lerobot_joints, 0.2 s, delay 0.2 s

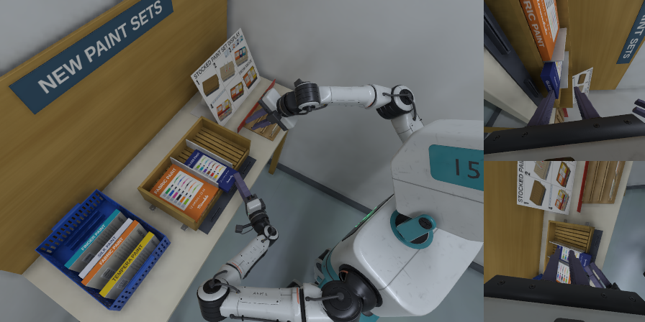R joints 113 10 -91 72 -92 74 -46, 614 39 328, 53 22 -82, -76 -31 -57, 22. L joints 66 48 -112 118 -39 -67 29, 555 139 96, 97 -23 -11, 13 5 99, 50. Torso joints 395. Base. Camera 191 470 1057, 38 -36 -85, -62 -79 5
{"right_j1.pos": 113.4, "right_j2.pos": 9.7, "right_j3.pos": -90.7, "right_j4.pos": 72.5, "right_j5.pos": -92.5, "right_j6.pos": 73.9, "right_j7.pos": -46.1, "right_grip.pos": 17, "left_j1.pos": 66.4, "left_j2.pos": 48.4, "left_j3.pos": -112.2, "left_j4.pos": 118.0, "left_j5.pos": -39.3, "left_j6.pos": -66.8, "left_j7.pos": 29.2, "left_grip.pos": 39, "t1.pos": 394.5, "forward.pos": 0.0, "left.pos": 0.0, "turn_left.pos": 0.0}

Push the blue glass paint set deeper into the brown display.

{"right_j1.pos": 113.5, "right_j2.pos": 9.6, "right_j3.pos": -90.7, "right_j4.pos": 72.2, "right_j5.pos": -92.4, "right_j6.pos": 74.0, "right_j7.pos": -46.3, "right_grip.pos": 17, "left_j1.pos": 69.4, "left_j2.pos": 48.4, "left_j3.pos": -112.2, "left_j4.pos": 112.5, "left_j5.pos": -38.3, "left_j6.pos": -61.3, "left_j7.pos": 32.5, "left_grip.pos": 39, "t1.pos": 393.3, "forward.pos": 0.0, "left.pos": 0.0, "turn_left.pos": 0.0}
